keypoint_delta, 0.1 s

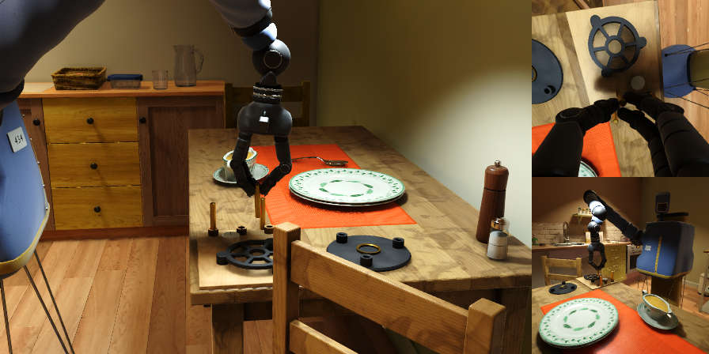R -13 375 1191, -9 99 -5, -99 -9 11, 0, tips 0 -12 176, 15 14 178, -15 5 176. Base. Camera 1254, 0 29 96, 100 -1 0

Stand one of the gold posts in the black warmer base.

R547500475498499499498499498t500506498i500492498m500501500 B500500500
